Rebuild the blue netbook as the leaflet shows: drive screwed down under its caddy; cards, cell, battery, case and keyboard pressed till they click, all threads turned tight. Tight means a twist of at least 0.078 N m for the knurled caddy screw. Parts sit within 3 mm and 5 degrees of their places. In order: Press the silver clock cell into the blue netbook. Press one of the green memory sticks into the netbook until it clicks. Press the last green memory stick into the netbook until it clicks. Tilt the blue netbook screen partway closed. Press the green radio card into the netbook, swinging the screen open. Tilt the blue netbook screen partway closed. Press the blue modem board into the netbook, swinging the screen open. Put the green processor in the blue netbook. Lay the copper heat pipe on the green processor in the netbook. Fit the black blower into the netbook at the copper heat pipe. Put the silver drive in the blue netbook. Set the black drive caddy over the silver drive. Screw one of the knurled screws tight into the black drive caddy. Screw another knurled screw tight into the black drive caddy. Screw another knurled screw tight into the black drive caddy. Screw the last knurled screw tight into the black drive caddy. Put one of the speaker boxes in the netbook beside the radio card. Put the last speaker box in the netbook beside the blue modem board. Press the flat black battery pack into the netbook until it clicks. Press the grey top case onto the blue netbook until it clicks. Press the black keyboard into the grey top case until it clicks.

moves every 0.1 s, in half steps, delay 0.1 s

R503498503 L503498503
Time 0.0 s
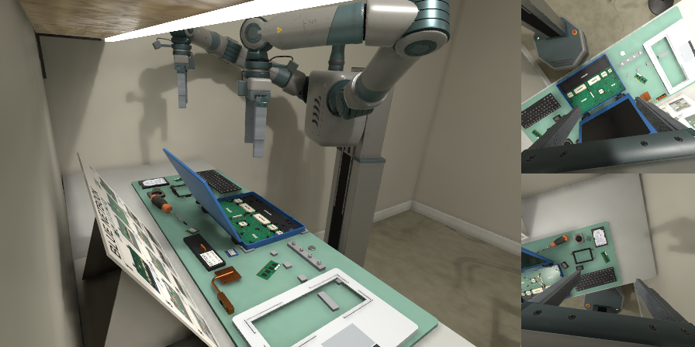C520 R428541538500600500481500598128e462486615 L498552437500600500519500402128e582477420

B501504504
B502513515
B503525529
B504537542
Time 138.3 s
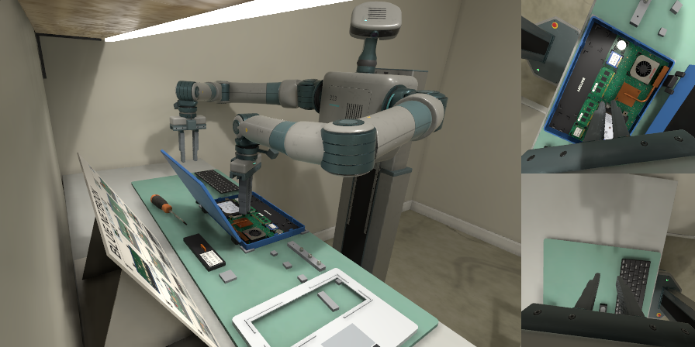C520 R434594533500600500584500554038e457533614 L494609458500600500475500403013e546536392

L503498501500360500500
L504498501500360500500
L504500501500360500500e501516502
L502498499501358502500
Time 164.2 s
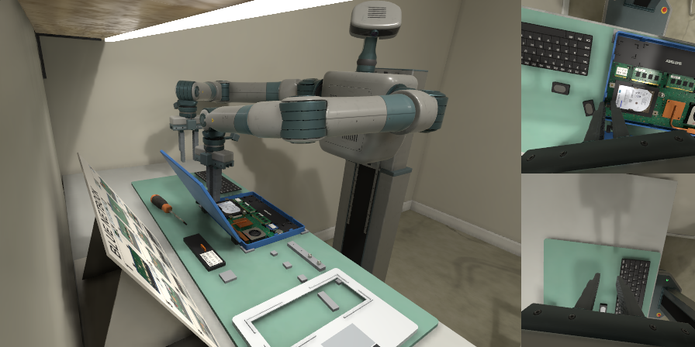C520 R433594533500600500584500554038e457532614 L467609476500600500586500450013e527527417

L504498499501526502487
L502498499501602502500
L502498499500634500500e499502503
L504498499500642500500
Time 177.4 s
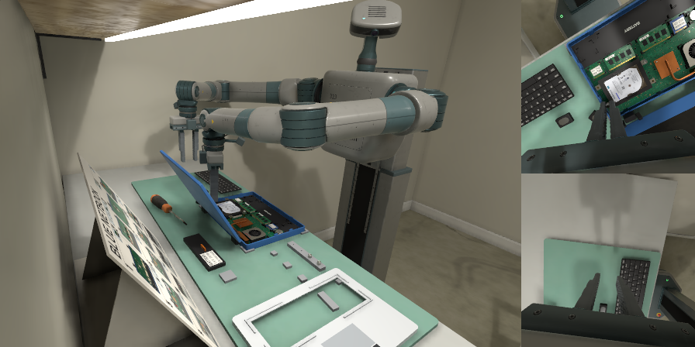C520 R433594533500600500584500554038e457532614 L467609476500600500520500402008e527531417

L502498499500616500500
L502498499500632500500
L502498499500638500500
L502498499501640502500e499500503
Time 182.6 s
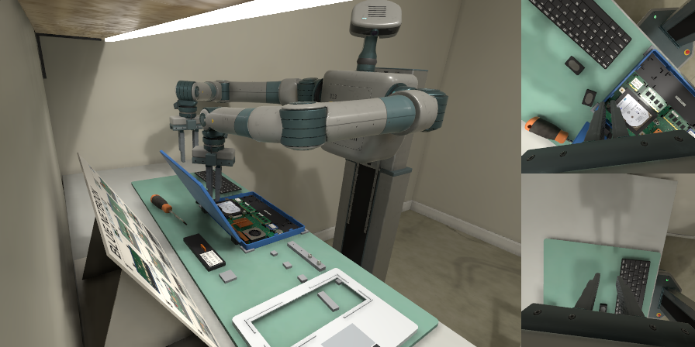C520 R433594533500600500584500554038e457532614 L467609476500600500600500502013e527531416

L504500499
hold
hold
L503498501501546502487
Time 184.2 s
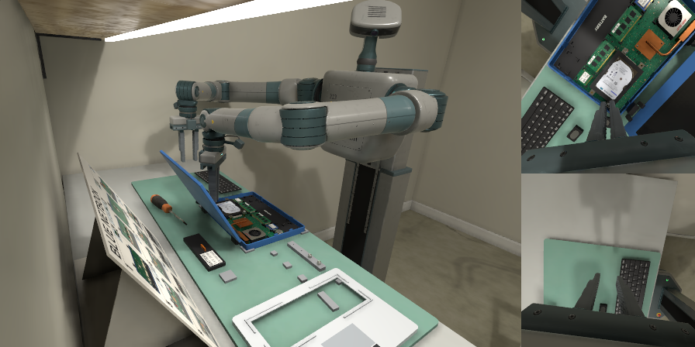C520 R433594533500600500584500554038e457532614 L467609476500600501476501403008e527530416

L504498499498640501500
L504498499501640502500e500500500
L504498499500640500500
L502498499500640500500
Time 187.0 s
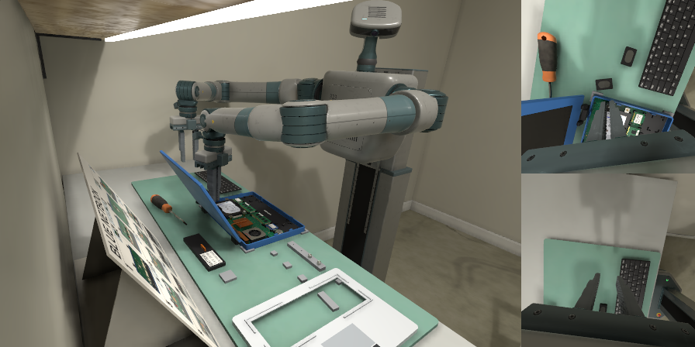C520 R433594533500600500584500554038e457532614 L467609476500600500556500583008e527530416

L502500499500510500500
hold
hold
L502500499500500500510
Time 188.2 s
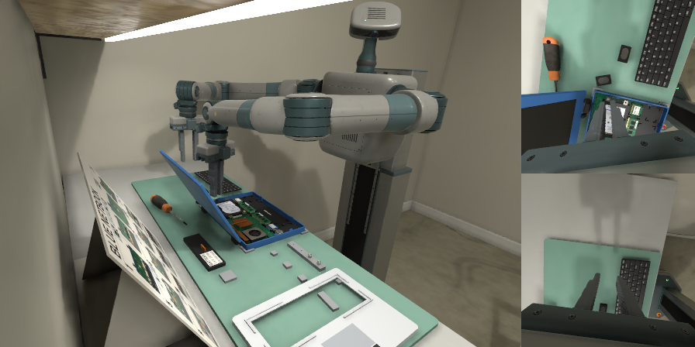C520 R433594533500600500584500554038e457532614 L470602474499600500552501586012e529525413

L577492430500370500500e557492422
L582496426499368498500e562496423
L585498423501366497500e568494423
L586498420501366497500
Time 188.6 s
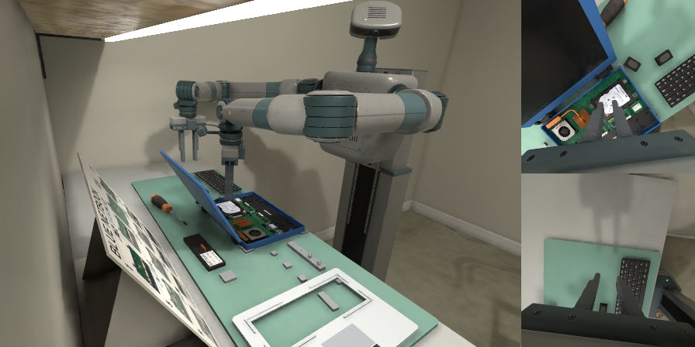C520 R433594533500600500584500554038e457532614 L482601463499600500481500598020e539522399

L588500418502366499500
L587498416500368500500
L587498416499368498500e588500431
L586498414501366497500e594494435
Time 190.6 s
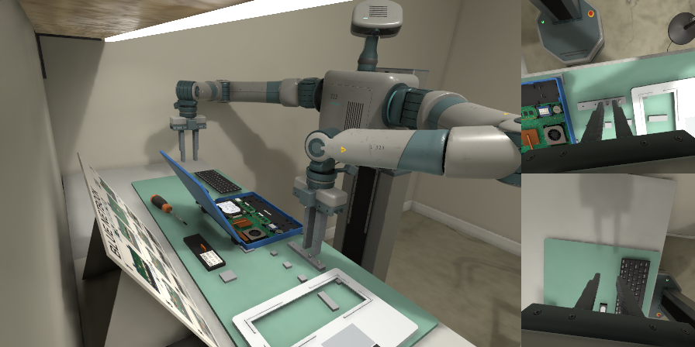C520 R434594533500600500584500554038e457532614 L538607408500600500556500417020e609526362

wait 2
L503506501
L501516502
L501522502
L501520502
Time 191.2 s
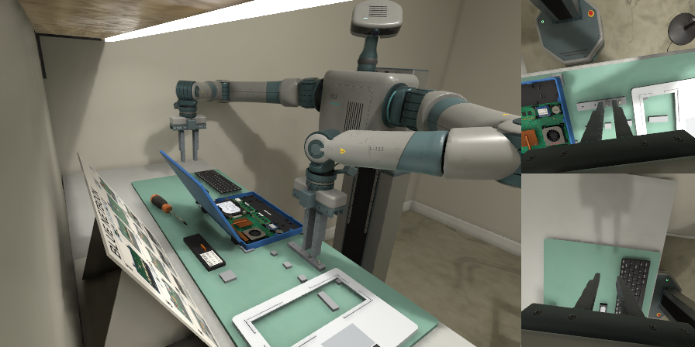C520 R434594533500600500584500554038e457532614 L538608408500600500556500417020e608527362

L503514501
hold
hold
hold
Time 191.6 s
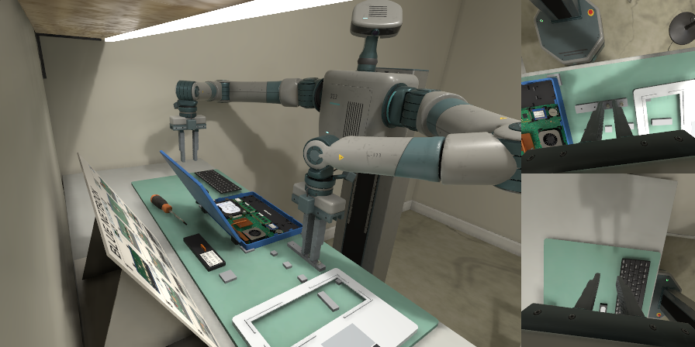C520 R434594533500600500584500554038e457532614 L538611408500600500556500417020e608529362

L502498499498500501480
hold
hold
hold
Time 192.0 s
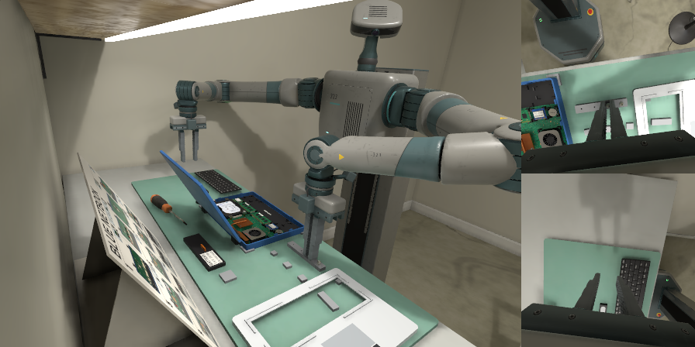C520 R434594533500600500584500554038e457532614 L538611408500600499556499417008e608528362

hold
hold
L503476501
L498454505500494500500
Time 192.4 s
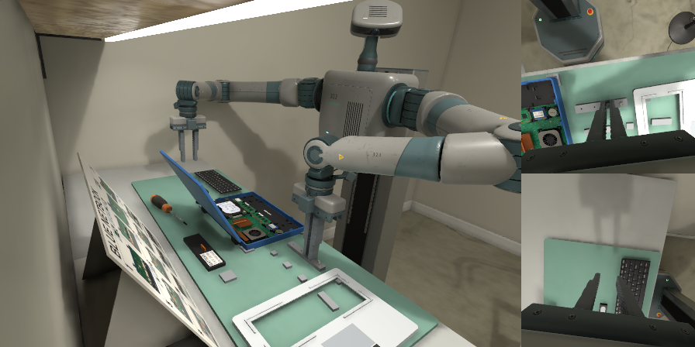C520 R434594533500600500584500554038e457532614 L538611408500600499556499417008e608528362

L473436525501476502500
L443436550500456500500
L412450576500434500500e377474525
L390468592500418500500e347482542
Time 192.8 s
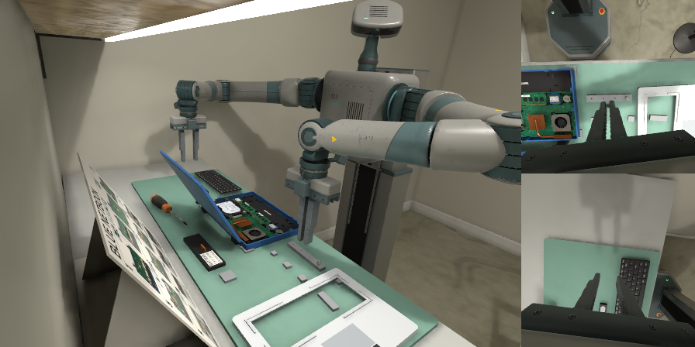C520 R434594533500600500584500554038e457532614 L532601413500600499569500428008e603525363

L381484600501408502500e344494551
L379494602501406502500e346504563
L380496604501406502500e353504571
L382500604501406502500e361510579
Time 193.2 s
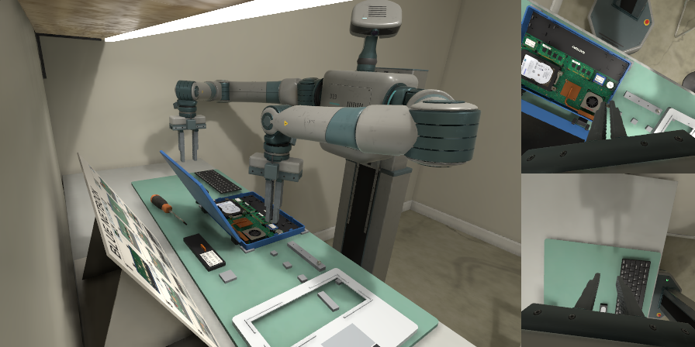C520 R433594533500600500584500554038e457532614 L511598429501600499596499473008e576522371

L379506602501406504500e368512589
L386516596501410504500e383516588
L409530577499426504500e409524577
L436536553499448504500
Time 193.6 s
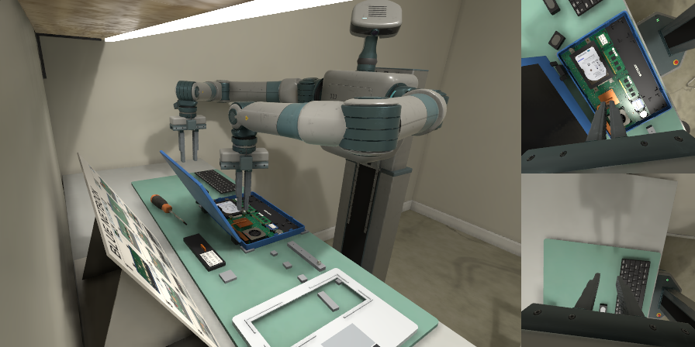C520 R433594533500600500584500554038e457532614 L490600447501600500596499528008e552524386

L465528527499472504500
L486514509501488502500
hold
hold
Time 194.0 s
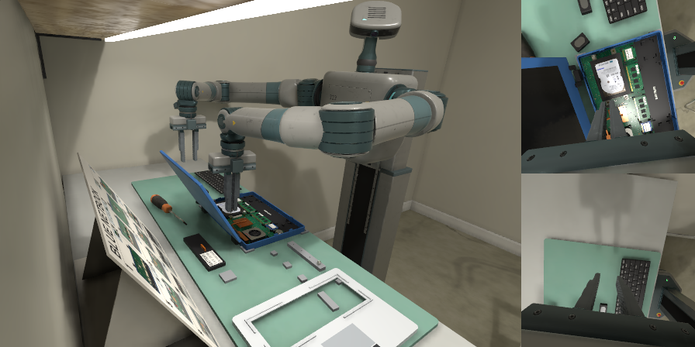C520 R433594533500600500584500554038e457532614 L484605452500600499590500544008e544527393

hold
L502510499501494502500
L504518499501488502500
L504524499500488500500
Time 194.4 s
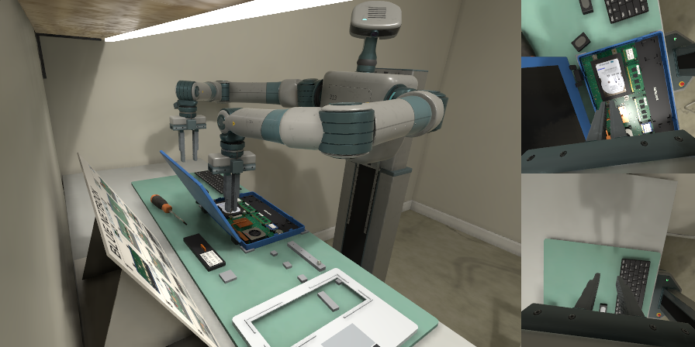C520 R433594533500600500584500554038e457532614 L484606452500600500589500546008e544528393

L504520499500502500500
L502514499500544500500
L502506499500592500500e497498503
L503502501500624500500
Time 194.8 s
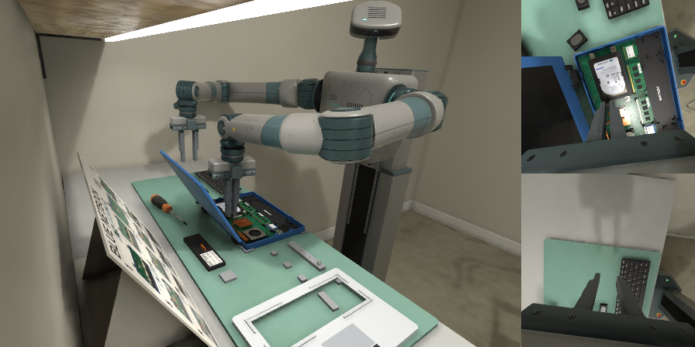C520 R433594533500600500584500554038e457532614 L484609452500600500593500536008e544530393

L502502499500638500500
L502502499500640500500
L502502499500642500500e497498503
L504502499500642500500
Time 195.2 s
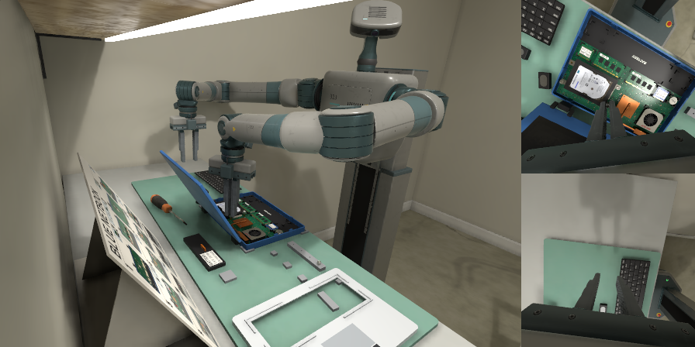C520 R434594533500600500584500554038e457532614 L484609452500600500591500458008e544529393

L504502499500642500500
L504502499498642501500e497496503
L504502499498642501500
L502502499498642501500
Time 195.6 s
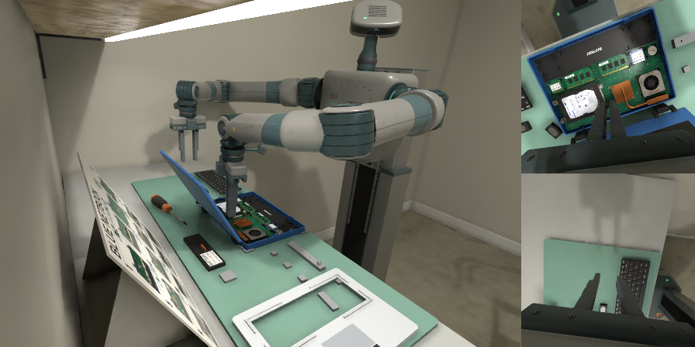C520 R433594533500600500584500554038e457532614 L484609452499600500528500404008e545528393

L502502499499642498500e497498503
L502502499499642498500
L504502499498642501500
L504502499498640501500e495492504
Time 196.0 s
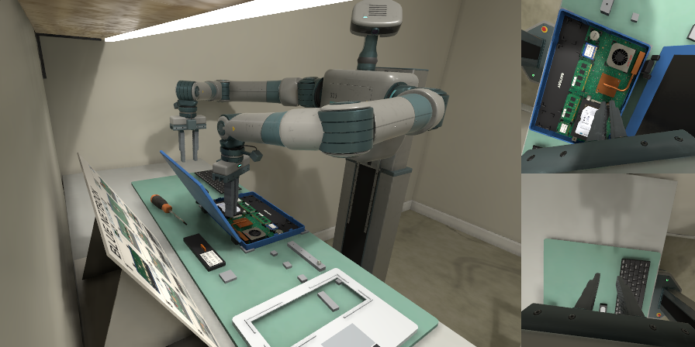C520 R434594533500600500584500554038e457531614 L484609452500600500446500416008e544527394

L504502499500640500500
L504502499500642500500
L502502499500642500500
L502502499500642500500e497496503
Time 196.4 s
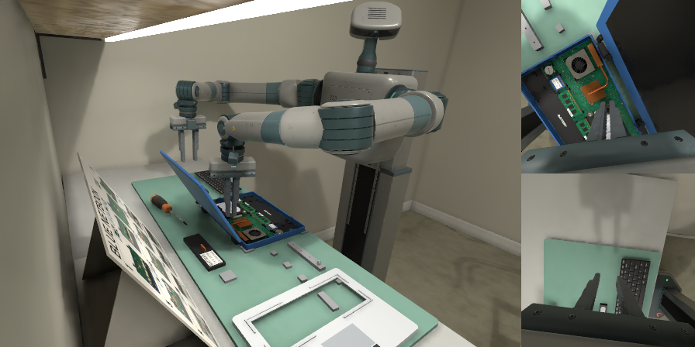C520 R433594533500600500584500554038e457533614 L484609452500600500401500484008e544526394

L502502499498642501500
L502502499498642501500
L502502499500642500500
L502502499500640500500e497502503
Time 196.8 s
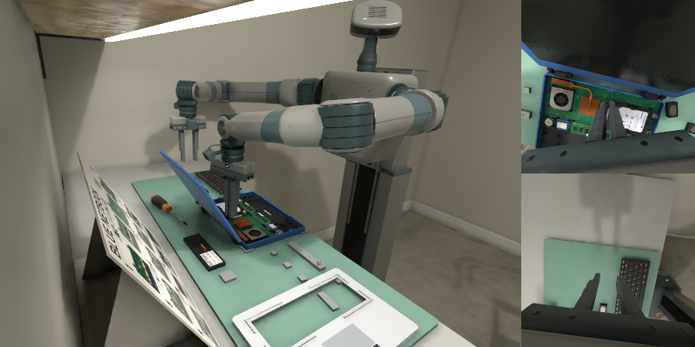C520 R434594533500600500584500554038e457532614 L484609452500600500423500564008e544525394

L502502499500640500500
L502502499500640500500
L502500499500642500500e498496501
L502500499500642500500
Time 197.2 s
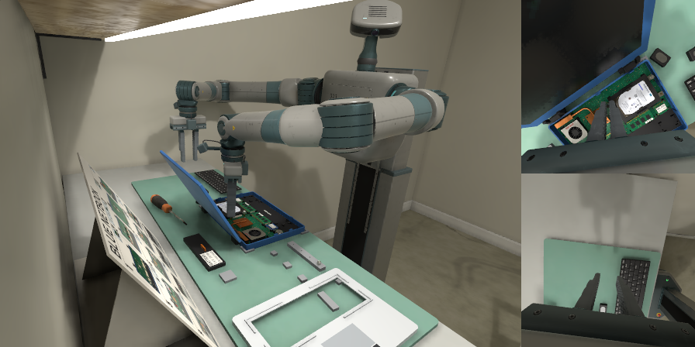C520 R434594533500600500584500554038e457532614 L484609452500600500497500600008e544525394

L502500499500634500500
L502500499500594500500
hold
L502500499500516500500
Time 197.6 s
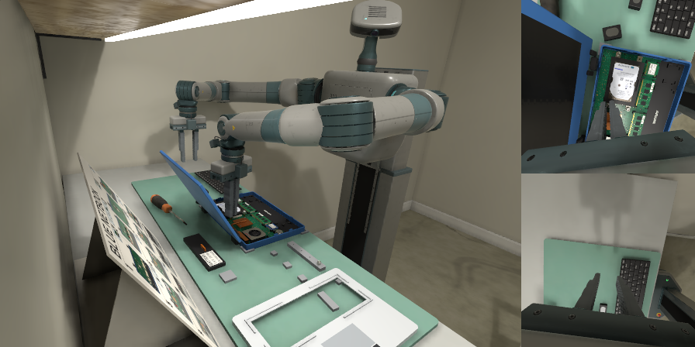C520 R433594533500600500584500554038e457532614 L484609452500600500562500578008e544525394

hold
hold
hold
L502500499501452502510
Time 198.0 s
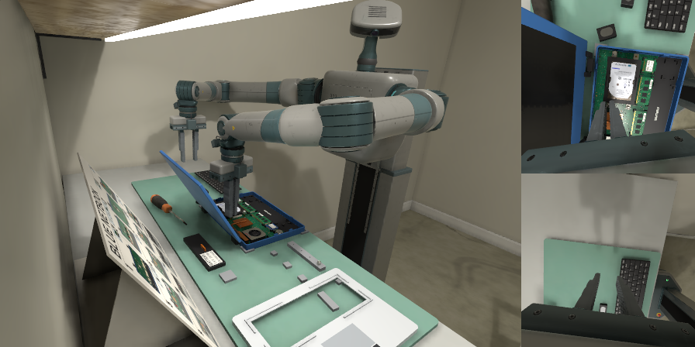C520 R433594533500600500584500554038e457532614 L484609452500600500565500576008e544525394

L502500499501404502505e498498501
L504502499500368500500
L503498501500360500500
L503498501500358500500
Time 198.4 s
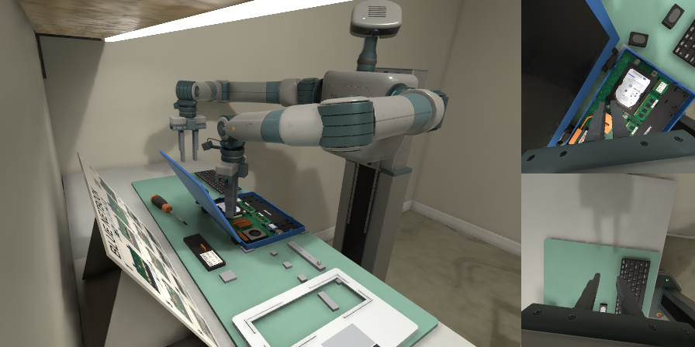C520 R433594533500600500584500554038e457532614 L484609452500600500516500599013e544525394

L503496501500358500500e500504500
L504498499500358500500
L504498499500358500500
L502498499500358500500e500504500
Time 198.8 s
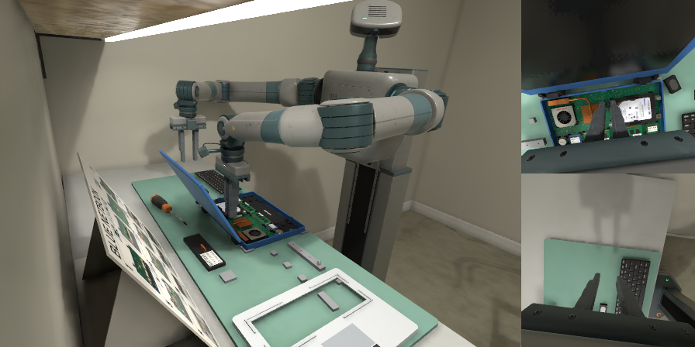C520 R433594533500600500584500554038e457532614 L484609452500600500437500577013e544525394

L502498499500358500500
L502498499498358501500
L503498501500358500500e497504503
L503498501500358500500
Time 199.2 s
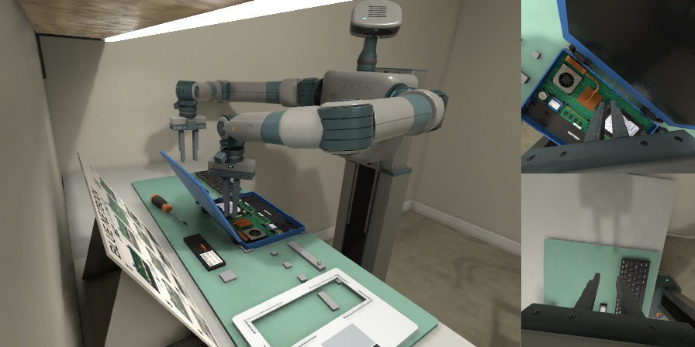C520 R433594533500600500584500554038e457532614 L484609452500600500400500503013e544526394

L502498499500358500500
L504498499500358500500
L504498499500358500500e500502500
L504498499500358500500
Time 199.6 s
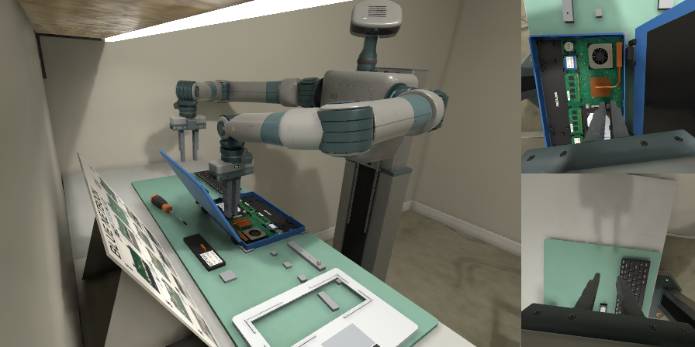C520 R433594533500600500584500554038e457532614 L484609452500600500432500427013e544527394

L502498499500358500500
L502498499500358500500
L502498499500358500500e497506503
L502500499500358500500
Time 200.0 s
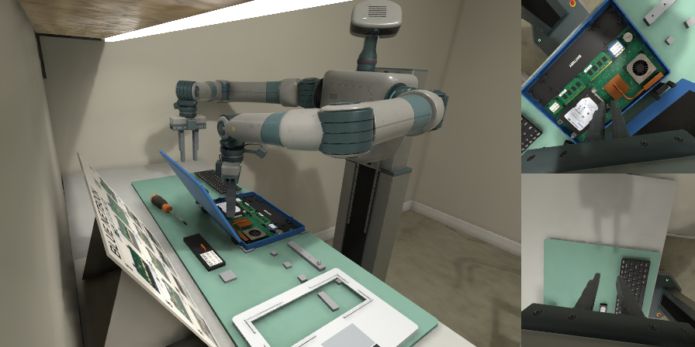C520 R433594533500600500584500554038e457532614 L484609452500600500511500401013e544527394

L503498501501358502500
L503498501501358502500
L504498499500358500500e500504500
L504498499500364500500
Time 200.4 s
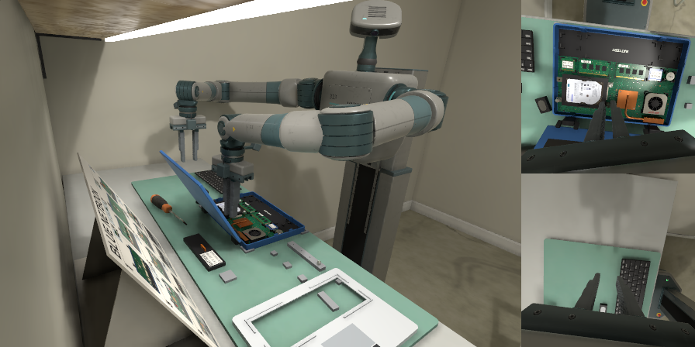C520 R433594533500600500584500554038e457532614 L484609452500600500582500443013e544529393

L504498499500434500500
L503498501500526500487
L503498501500602500500
L502498499500634500500e497496503
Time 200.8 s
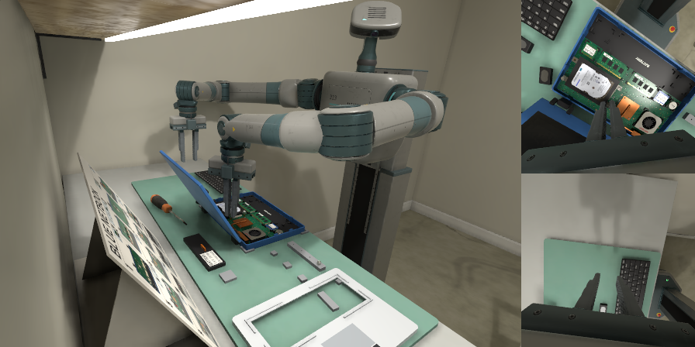C520 R433594533500600500584500554038e457532614 L484609452500600500594500467008e544529393

L502498499500642500500
L502498499500642500500
L502500499500642500500e497498503
L504500499500642500500
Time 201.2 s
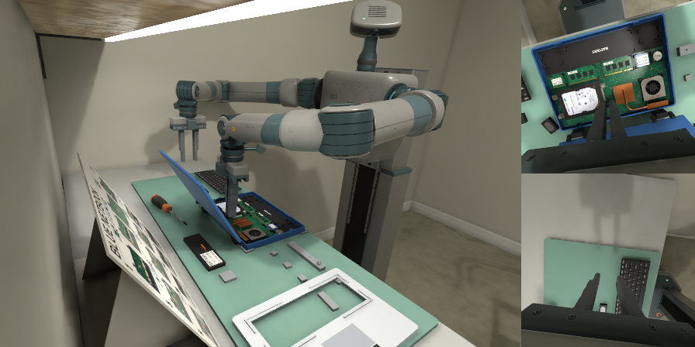C520 R434594533500600500584500554038e457532614 L484609452500600500538500408008e544528393

L504500499500642500500
L504500499500642500500e497496503
L504500499500642500500
L502500499500642500500
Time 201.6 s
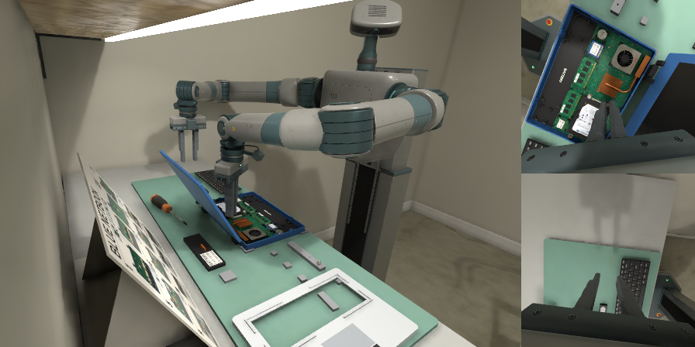C520 R433594533500600500584500554038e457532614 L484609452500600500455500411008e544527393

L502500499498642501500e497498503
L502500499498642501500
L502500499498642501500
L502500499500642500500
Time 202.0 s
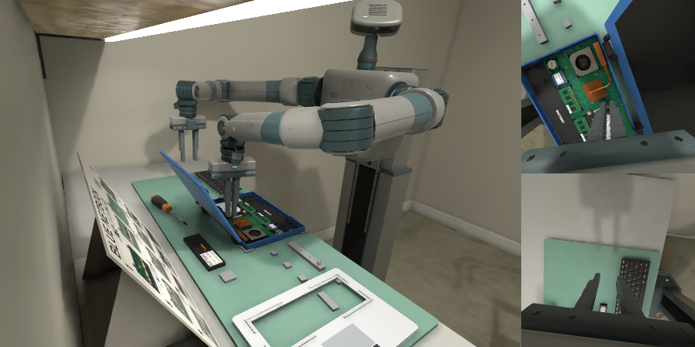C520 R433594533500600500584500554038e457531614 L484609452500600500401500485008e544526394

L502500499500642500500
L502500499500642500500e498492501
L502500499500642500500
L502500499500642500500
